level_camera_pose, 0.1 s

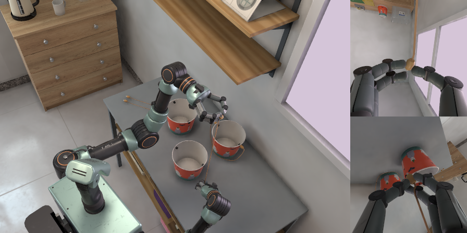R 191 1370 724, -12 68 72, -95 -29 12, 0, tips 0 -5 144, 12 17 148, -12 -1 142. L 192 863 712, 70 18 -70, 71 0 71, 7, tips 0 13 130, 12 -12 131, -12 -8 130. Base. Camera 1576, 3 77 63, 100 -4 0
R548842431488568572405471512000t500500500i500500500m500500500 L548716428570518430571500571007t500500500i500500500m500500500 B500500500

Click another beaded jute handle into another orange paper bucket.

Rt500512494i500483494m500498500 L548716428570518430571500571003t500498498i500503498
